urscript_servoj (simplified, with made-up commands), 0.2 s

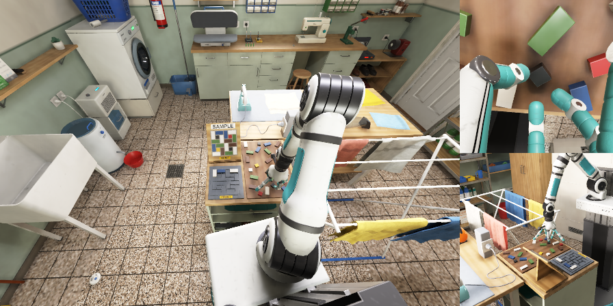R joints 28 34 128 2 18 120, 405 -183 55, 0 1 -100, -86 -50 -1, 34, tips 0 -25 147, 108 -35 134, 14 20 146, -15 20 147, -108 -35 134. Torso joints 805. Base. Camera 16 167 885, 61 -15 -78, -24 -97 0
servoj([0.4933, 0.6006, 2.2368, 0.0267, 0.3056, 2.0939])
rq_move(200)
set_thumb([0.000, -0.025, 0.147])
set_index([0.108, -0.035, 0.134])
set_middle([0.014, 0.020, 0.146])
set_ring([-0.015, 0.020, 0.147])
set_little([-0.108, -0.035, 0.134])
set_torso([0.805])
set_base([0.000, 0.000, 0.0000])

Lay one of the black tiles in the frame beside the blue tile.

servoj([0.5071, 0.6375, 2.2247, -0.0003, 0.2793, 2.1119])
set_thumb([0.000, -0.026, 0.147])
set_index([0.112, -0.036, 0.130])
set_middle([0.015, 0.021, 0.147])
set_little([-0.112, -0.036, 0.130])
set_base([0.000, 0.000, -0.0001])
